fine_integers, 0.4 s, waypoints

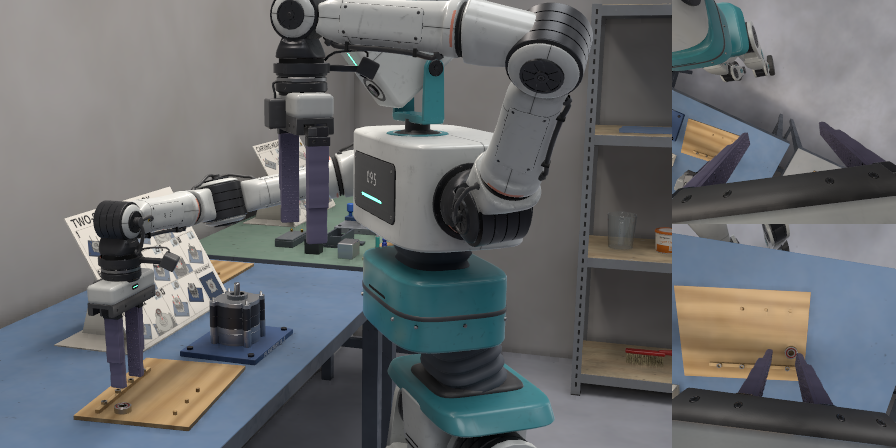R 549 -60 916, -1 0 -100, 57 82 -1, 42. L 337 284 1225, 0 0 -100, 0 100 0, 128. Base. Camera 610 1371 1450, -27 -94 -20, -96 28 0
54880,-6006,91643,-9364,-29874,84,4242,33689,28446,122500,-2,31408,18,12800,0,0,0

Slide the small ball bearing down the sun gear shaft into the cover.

56006,-4838,89788,-9399,-30051,10,4242,33652,28442,122491,2,31413,-12,12800,-4,3,-2
